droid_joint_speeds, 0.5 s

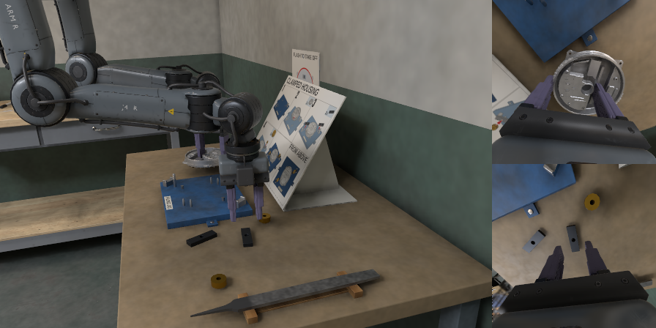R joints -2 -2 2 89 28 -87 65, 411 -289 63, 0 0 -100, 100 -8 0, 42. L joints -5 0 -21 91 21 -86 51, 382 133 60, 0 0 -100, -78 63 -1, 75. Torso joints 678. Base. Camera 300 -1014 431, 15 93 -34, 98 -17 -5

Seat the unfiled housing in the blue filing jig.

[0.00, 0.00, 0.00, 0.00, 0.00, 0.00, 0.00, 0.55, 0.00, 0.07, -0.23, 0.15, -0.38, -0.13, -0.45, 0.31, 0.000, 0.000, 0.000, 0.000]
